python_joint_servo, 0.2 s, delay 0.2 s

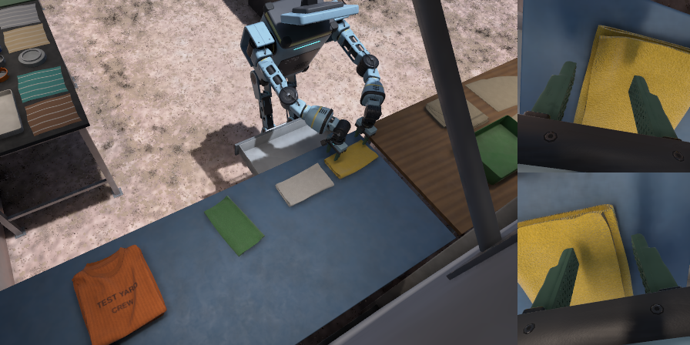R joints 95 4 -67 38 63 -88 -63, 653 -112 861, 1 0 -100, -100 -6 -1, 54. L joints 101 7 -88 45 81 -82 -48, 640 96 864, 1 0 -100, 100 7 1, 54. Torso joints 443. Base. Camera 1373 -1091 2323, -46 32 -83, 50 86 6
right.servo_j([1.659, 0.066, -1.174, 0.658, 1.092, -1.543, -1.095])
right.gripper.move(0.054)
left.servo_j([1.770, 0.116, -1.540, 0.778, 1.420, -1.433, -0.834])
left.gripper.move(0.054)
torso.move(0.443)
base.move(0.000, 0.000, 0.000)

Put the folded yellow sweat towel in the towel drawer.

right.servo_j([1.613, 0.093, -1.189, 0.713, 1.051, -1.459, -1.072])
left.servo_j([1.753, 0.149, -1.605, 0.857, 1.393, -1.330, -0.782])
